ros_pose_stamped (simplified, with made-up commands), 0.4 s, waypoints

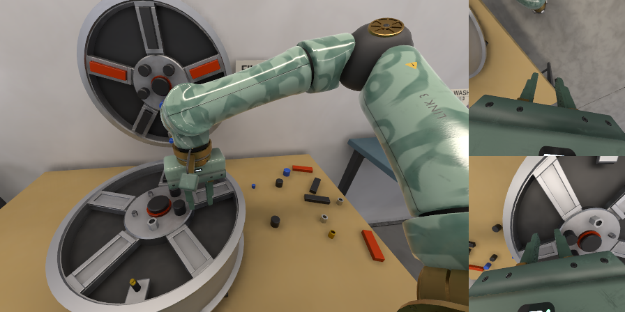R 464 -127 217, 0 1 -100, 21 98 1, 30. L 385 423 268, -1 0 -100, -28 96 0, 35. Base. Head -32 34. Camera 186 -46 529, 71 -44 -56, -52 -85 0
right_pose: {position: {x: 0.4645, y: -0.1273, z: 0.2170}, orientation: {x: 0.106, y: 0.994, z: 0.004, w: 0.002}}
right_gripper: {position: 0.0302}
left_pose: {position: {x: 0.3850, y: 0.4232, z: 0.2684}, orientation: {x: 0.139, y: -0.990, z: 0.001, w: 0.003}}
left_gripper: {position: 0.0349}
base: {forward: 0.0000, left: 0.0000, turn_left: 0.000}
head: {pan: -0.553, tilt: 0.593}

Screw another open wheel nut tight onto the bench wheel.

right_pose: {position: {x: 0.4337, y: -0.2265, z: 0.2073}, orientation: {x: -0.044, y: 0.999, z: 0.000, w: 0.000}}
left_pose: {position: {x: 0.3850, y: 0.4228, z: 0.2686}, orientation: {x: 0.139, y: -0.990, z: 0.000, w: 0.003}}
